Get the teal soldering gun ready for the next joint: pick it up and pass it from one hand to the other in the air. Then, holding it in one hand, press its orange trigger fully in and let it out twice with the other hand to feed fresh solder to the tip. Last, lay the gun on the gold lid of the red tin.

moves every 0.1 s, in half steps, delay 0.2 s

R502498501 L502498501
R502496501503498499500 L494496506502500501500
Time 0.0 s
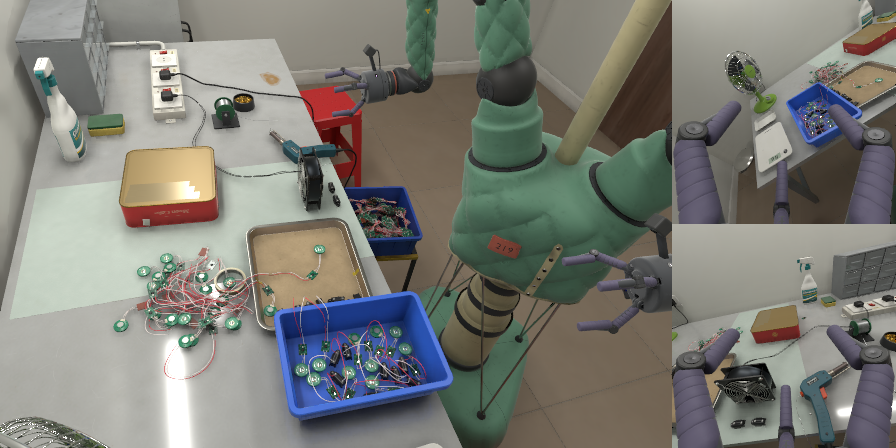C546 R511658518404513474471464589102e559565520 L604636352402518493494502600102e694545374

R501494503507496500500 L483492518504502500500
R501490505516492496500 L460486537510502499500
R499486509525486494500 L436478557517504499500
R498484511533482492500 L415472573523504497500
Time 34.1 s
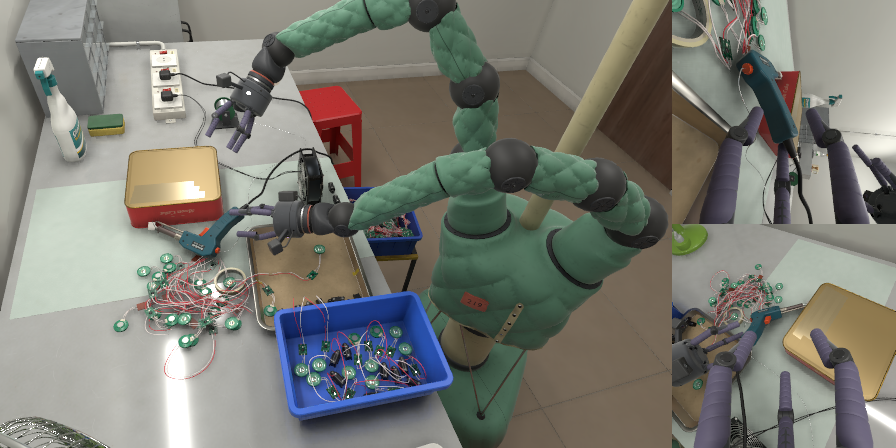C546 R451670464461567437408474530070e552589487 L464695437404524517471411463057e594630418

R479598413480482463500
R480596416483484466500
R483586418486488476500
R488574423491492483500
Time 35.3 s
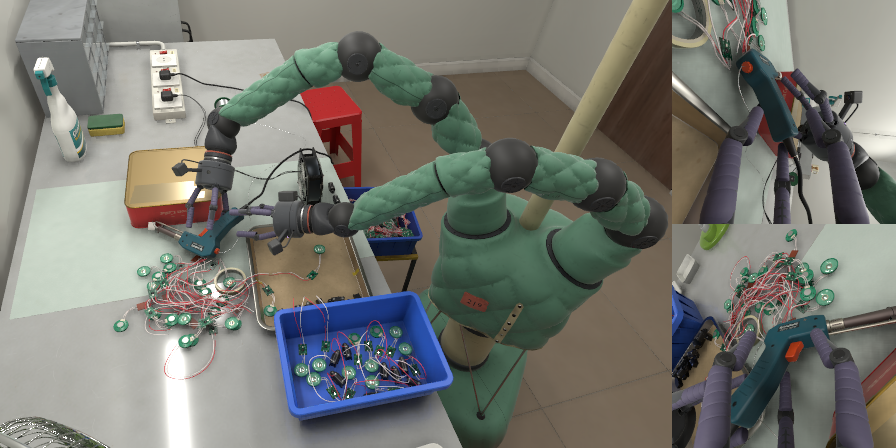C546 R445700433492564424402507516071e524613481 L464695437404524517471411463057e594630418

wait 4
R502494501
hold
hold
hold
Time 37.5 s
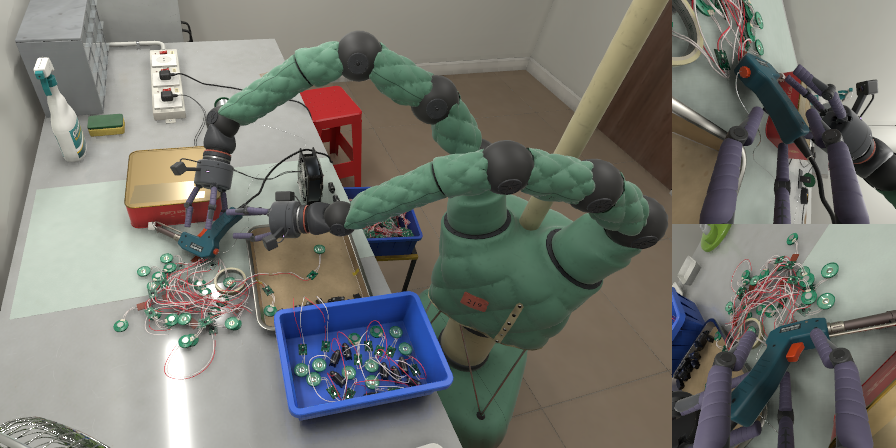C546 R444699433492564424402507516071e524613481 L462696436405527516470407479057e593631419

L494498499487504499500
L494496499484504500500
L495496497484504500500
L497498498486502501500
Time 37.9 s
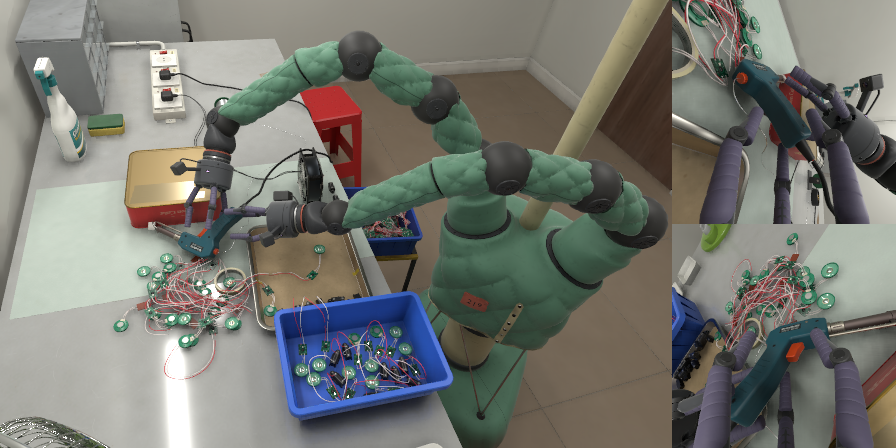C546 R444699433492564424402507516071e524613481 L460697436405529515470406488057e592633419

L497498498487502499500
L497498498487502499500e501520505
L498496499488502500500
L500496500
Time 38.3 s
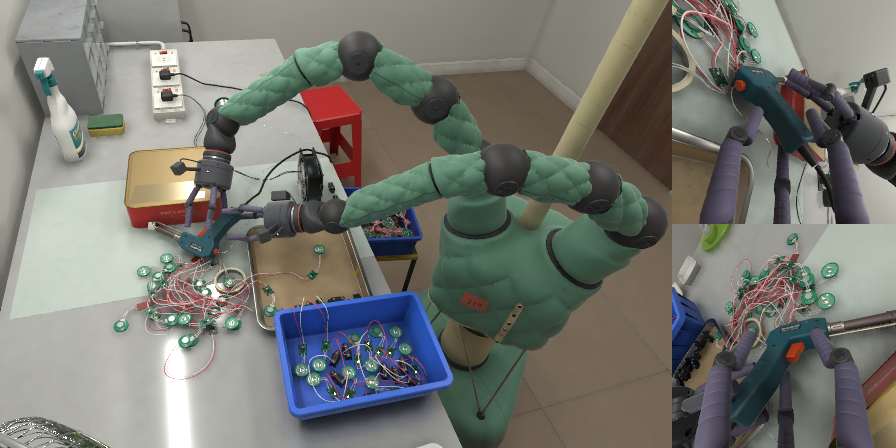C546 R444699433492564424402507516071e524613481 L459697436406530514469405496057e592634419

hold
hold
L502496501500500500465
hold
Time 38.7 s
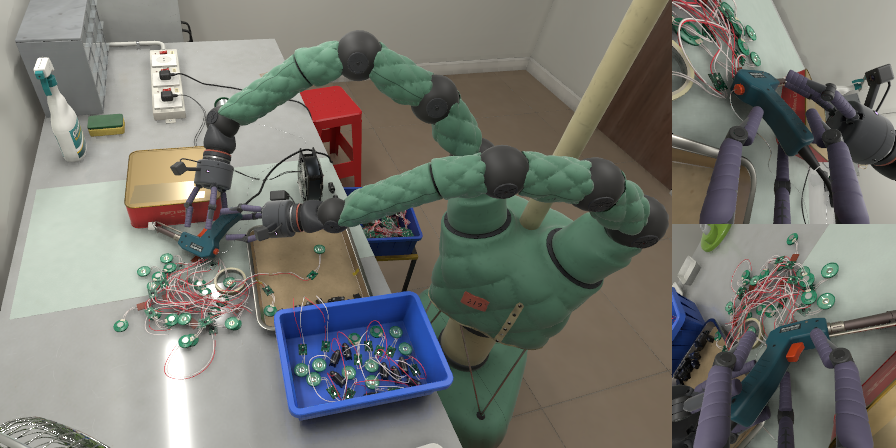C546 R444699433492564424402507516071e524613481 L459697435406531514469405500057e593635420

hold
hold
L504496500
hold
hold
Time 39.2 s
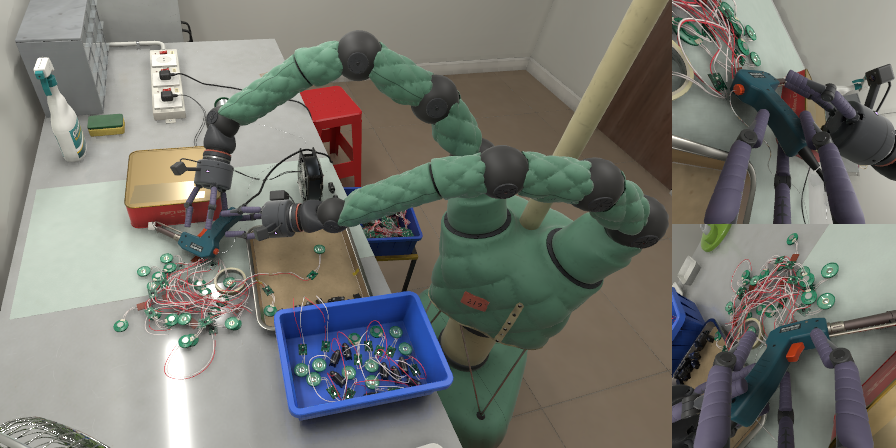C546 R444699433492564424402507516070e524613481 L459697436406531514469405500036e592635420

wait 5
L502498501
hold
hold
R505490515
R508482530
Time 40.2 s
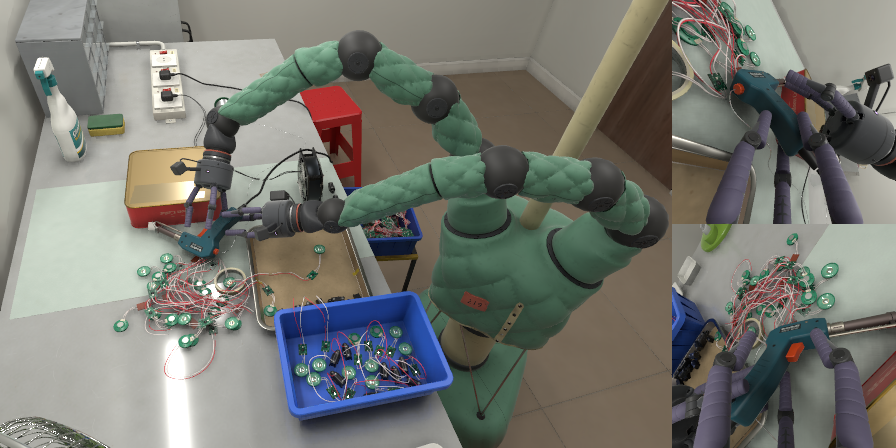C546 R444699433492564424402507516070e524613481 L459697436406530514469405500036e592635420

R511460556
R512436574
R511416588
R510408592 L503494499
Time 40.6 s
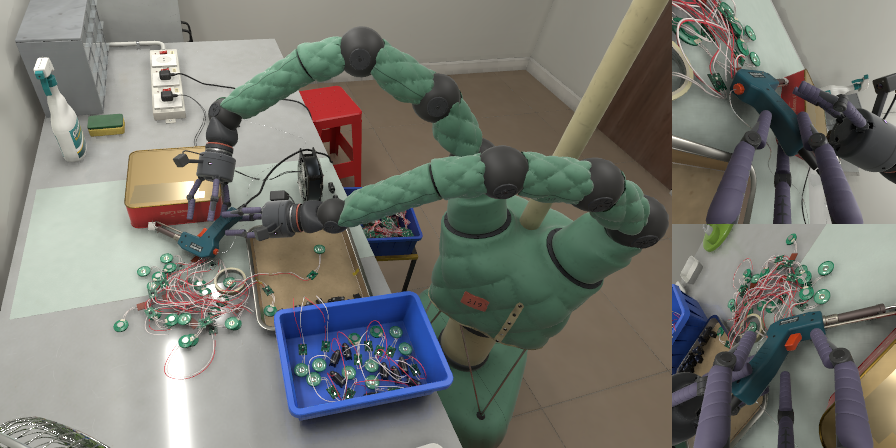C546 R445694440492564424402507516070e527610484 L459697436406530514470405500036e592635420

R509402594 L505482496498502499500
R509402594 L508464491497502501500
R509400594 L509434485495504504500
R510400592 L508412486491506511500
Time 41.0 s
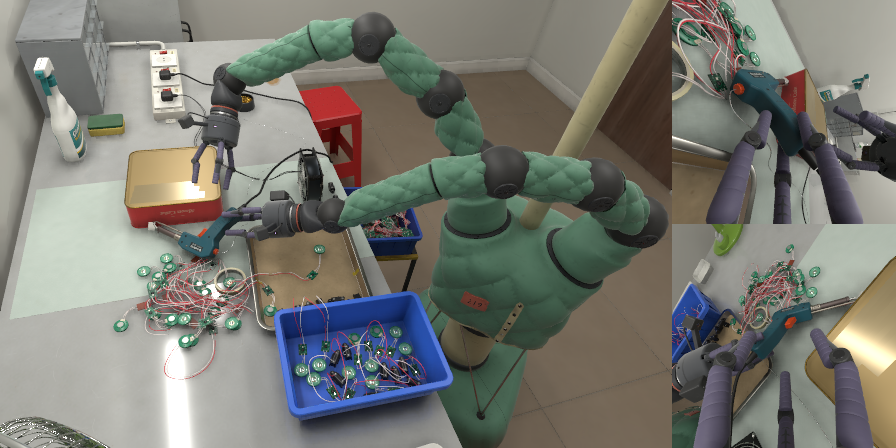C546 R446678456491564424402507517070e532604489 L459696435406531514469405501035e593634419

R510402589 L501420505485512517500
R508408584 L491442532478518522500
R506426569 L482464554473522526500
R505446550 L477474566471522529500
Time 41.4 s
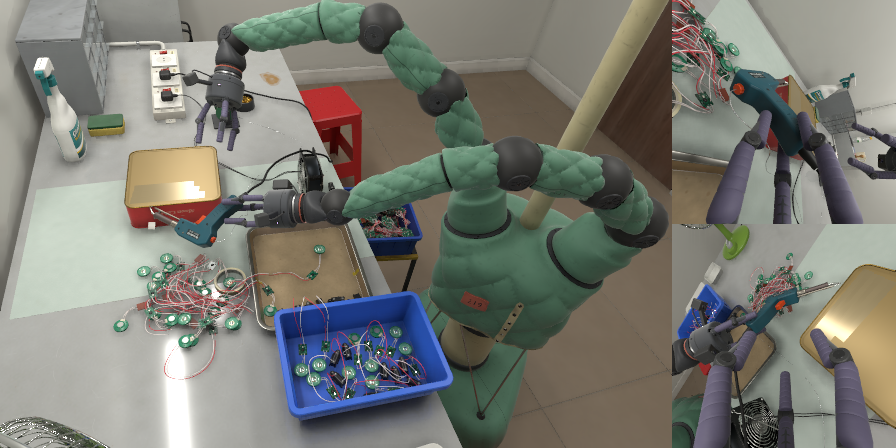C546 R447662472491564424402507517070e534602493 L459684435405525518476403510035e595628418

R505468526 L478484576471524529500
L478490585471524529500
L478498596472524528500
L478508603472522528500
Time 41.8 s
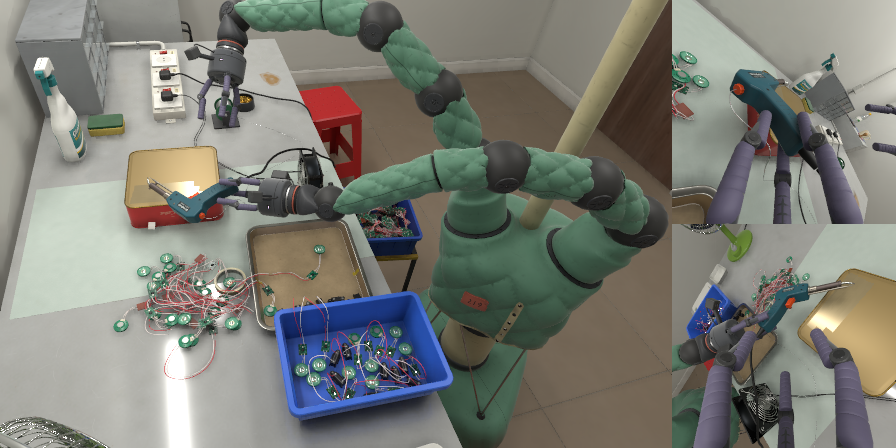C546 R448655478492564424402507516070e535602495 L454681447405514528494404529035e592635422

L481518607474522529500
L483530599476520525500
L490536568484514519500
L497538536
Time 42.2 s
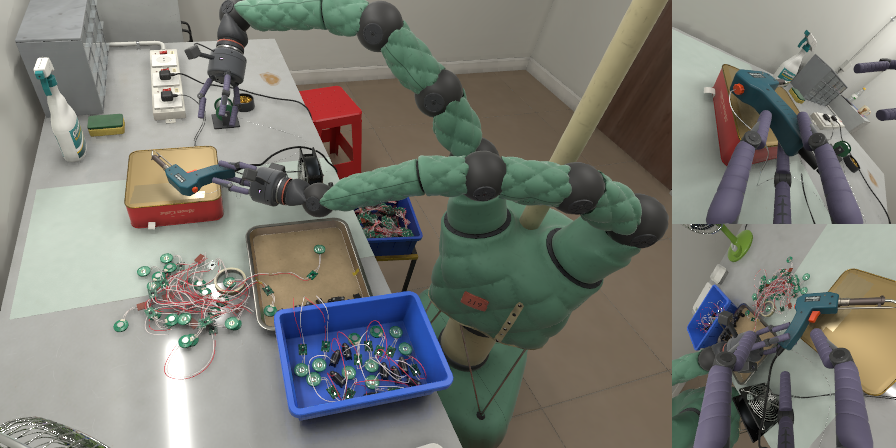C546 R447655478492564424402507516070e535602495 L450685465408506539513411543035e587649430

L503524511
hold
L504498500
hold
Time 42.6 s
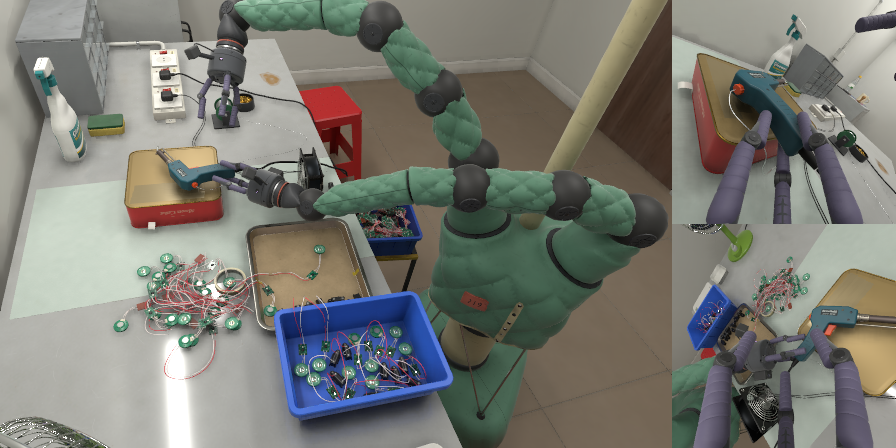C546 R447655478492564424402507516070e535602495 L449690469409504541517413546035e586657432

hold
L504502500500500504500
L505506499
L505514499
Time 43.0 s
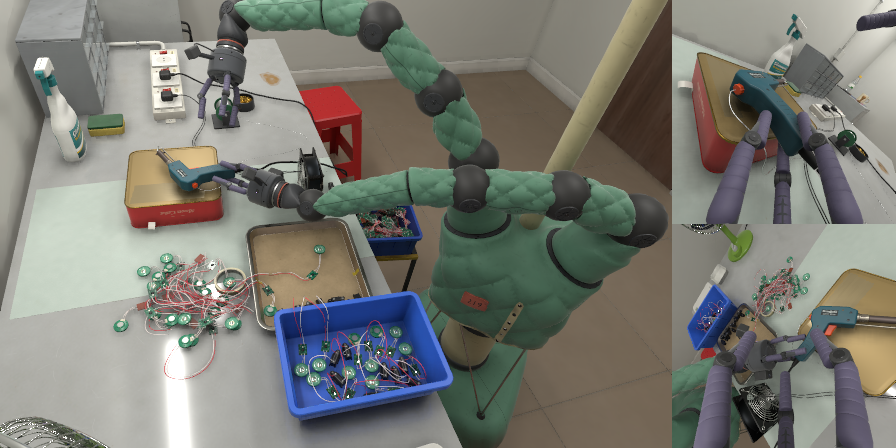C546 R447655478492564424402507516070e535602495 L449690469409503541518413546035e586657432

L505514499501500503500
L504514500501500503500
L504512500
L504506500501500503500
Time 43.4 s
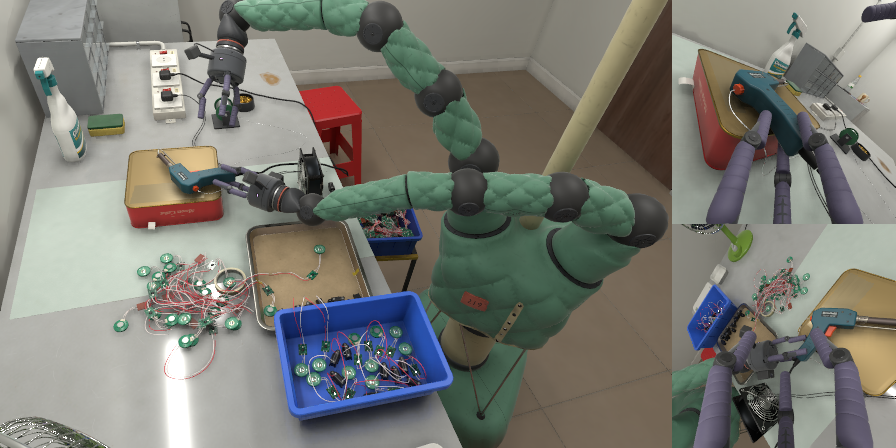C546 R447655478492564424402507516070e535603495 L449694469409502542519413546035e586660432

hold
hold
L507500500501500498540
hold
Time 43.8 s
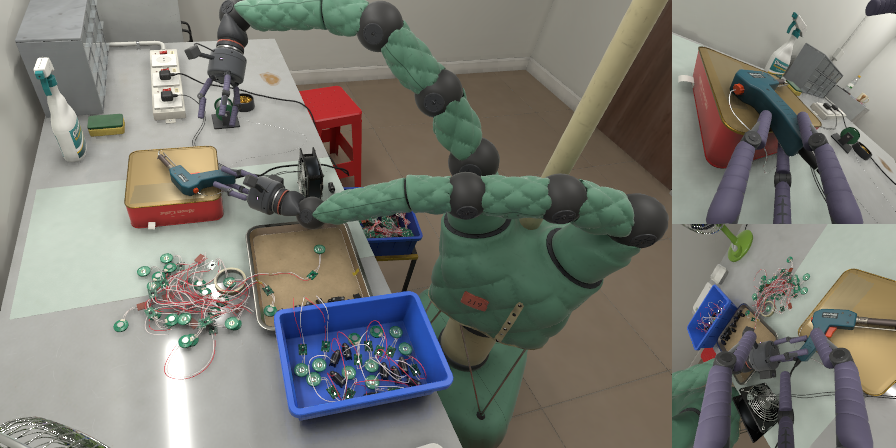C546 R448655478492564424402507516070e535602495 L449694469409501542520413545035e586662432

hold
hold
hold
hold
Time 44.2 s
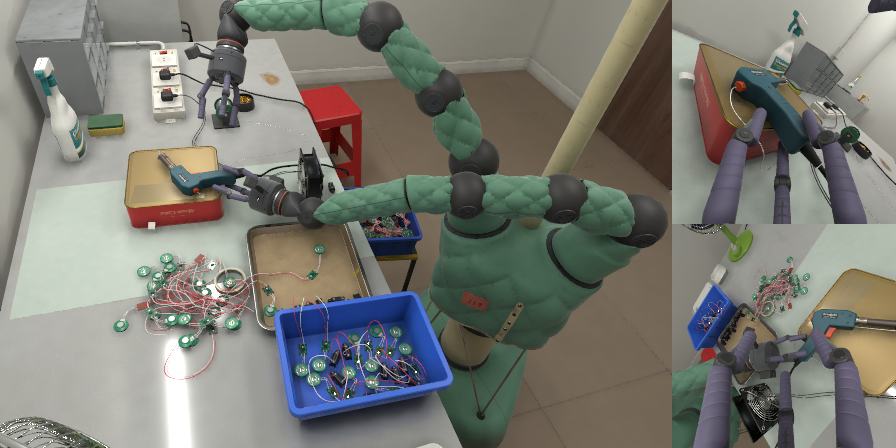C546 R447655478492564424402507516070e535603495 L449695469409502542519413545067e586662432

hold
hold
L512494491
L523492481
L539490465
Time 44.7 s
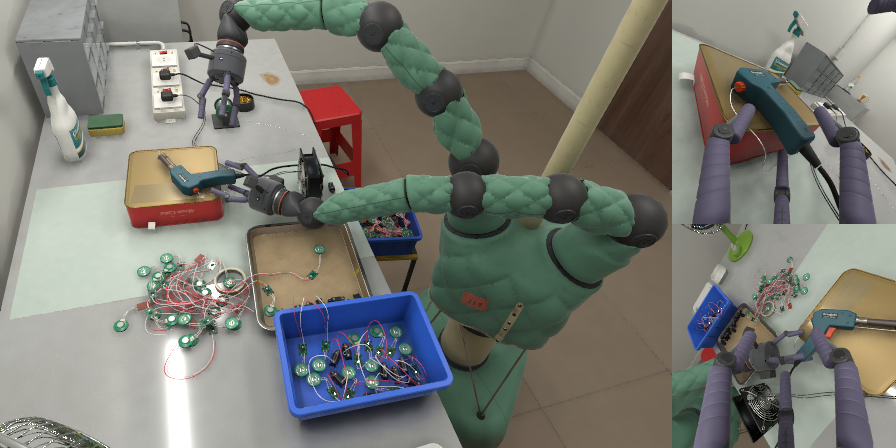C546 R447655478492564424402507516070e535603495 L450695469409502542519413545076e586661432

L553490454
L566480439
L572472429
L572460422
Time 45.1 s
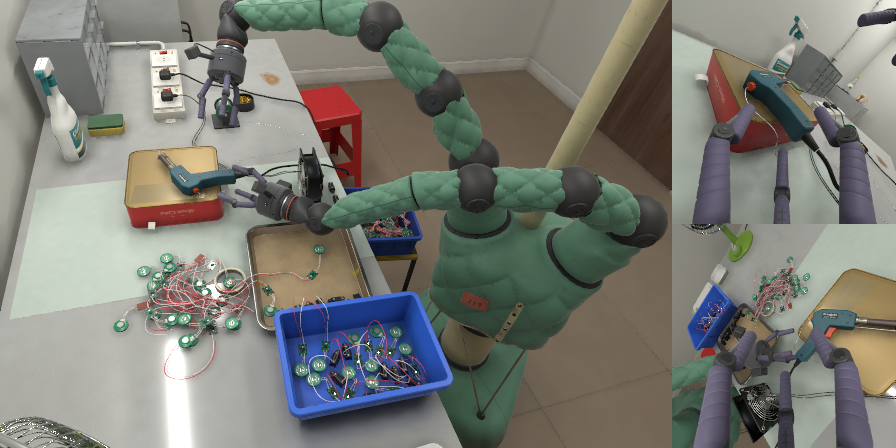C546 R447655478492564424402507516070e535603495 L457694462409502541519413545076e589649426

L567458426
L555462439
L539472458
L522482478
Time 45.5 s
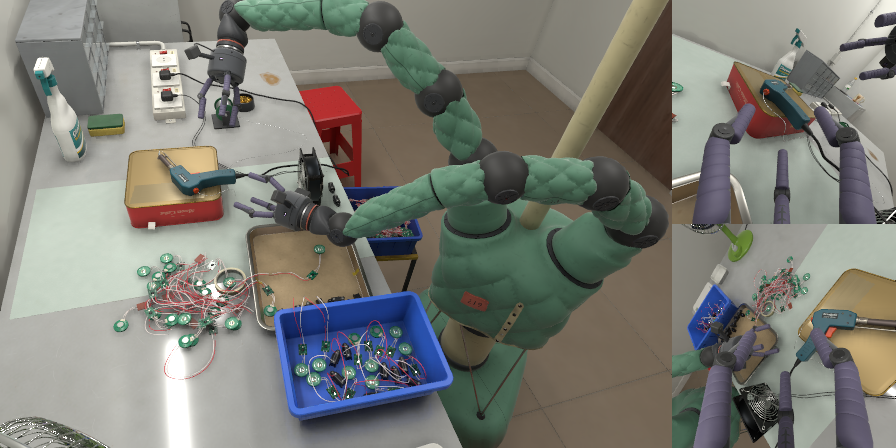C546 R448655478492564424402507516070e534603495 L469687449409502541519413545076e595635417

hold
hold
hold
hold
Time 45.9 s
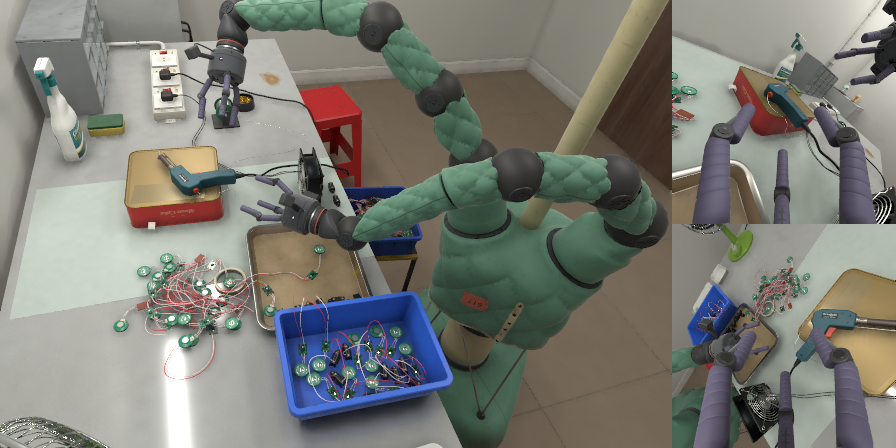C546 R447655478492564424402507516070e534603495 L471686446409502542519413545076e597632414

hold
hold
hold
hold
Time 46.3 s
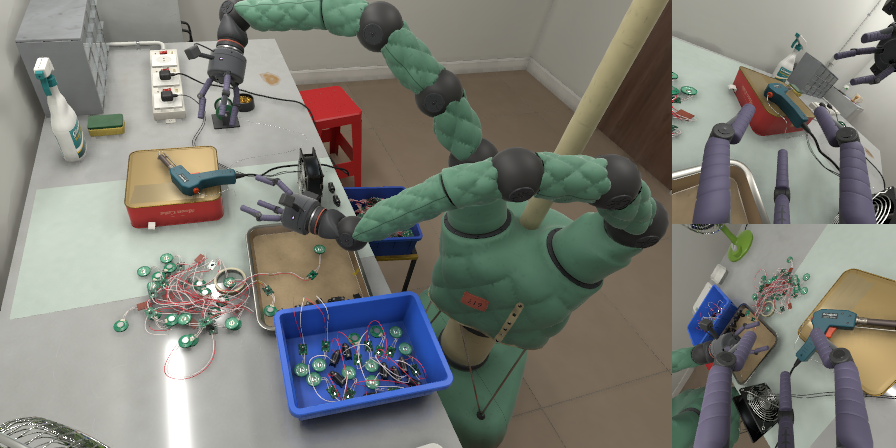C546 R447655478492564424402507516070e534603495 L471686446409502542519413545076e597632414

hold
hold
hold
hold
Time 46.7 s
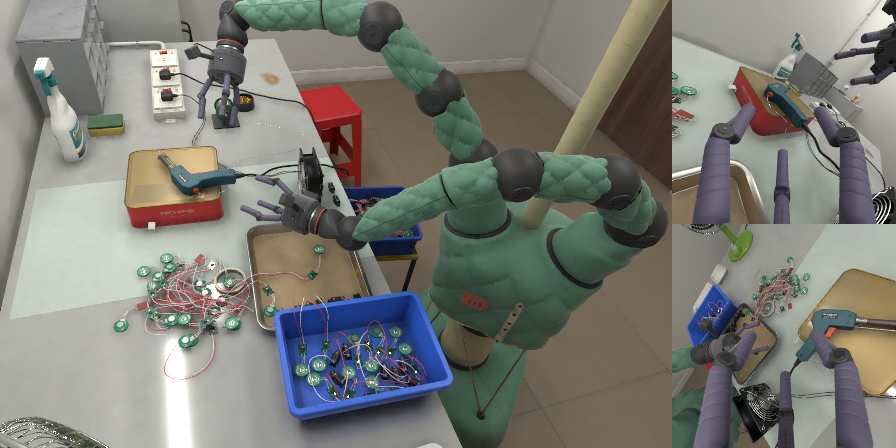C546 R448655478492564424402507516070e534603495 L471686446409502542519413545076e597632414

done
